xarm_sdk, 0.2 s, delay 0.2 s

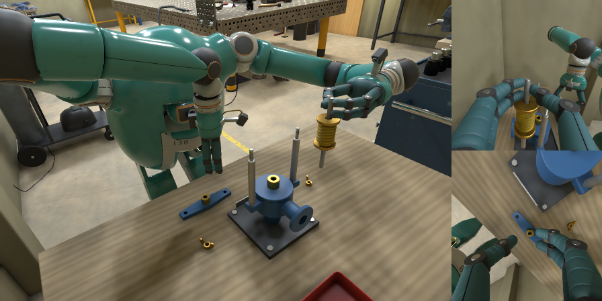R 350 -50 136, 0 1 -100, 82 -58 0, 29, tips 0 -24 145, 12 23 147, -12 22 146. L 534 117 298, -1 -100 -1, -100 1 1, 5, tips 0 12 145, 12 -10 147, -12 -10 147. Base. Camera 822 -314 536, -70 44 -56, 57 82 -6
right.set_servo_cartesian([349.8, -49.9, 135.8, -179.8, -0.4, 54.9])
right.set_gripper_position(196)
right.move_thumb(0.0, -23.8, 145.4)
right.move_index(11.5, 22.6, 146.8)
right.move_middle(-11.5, 22.2, 146.4)
left.set_servo_cartesian([533.8, 117.3, 297.6, 135.4, -89.4, -45.9])
left.set_gripper_position(34)
left.move_thumb(0.0, 11.9, 145.2)
left.move_index(11.5, -10.3, 146.5)
left.move_middle(-11.5, -10.3, 146.7)
base.move(0.0, 0.0, 0.0)

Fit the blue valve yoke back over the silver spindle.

right.set_servo_cartesian([334.8, -79.3, 80.9, -179.7, -0.2, 55.0])
right.set_gripper_position(194)
right.move_thumb(0.0, -23.6, 145.4)
right.move_index(11.5, 23.0, 146.7)
right.move_middle(-11.5, 22.0, 146.4)
left.set_servo_cartesian([519.8, 49.4, 296.9, 132.6, -89.5, -42.8])
left.set_gripper_position(0)
left.move_thumb(0.0, 1.5, 140.6)
left.move_index(11.5, -2.2, 143.4)
left.move_middle(-11.5, -1.4, 143.1)
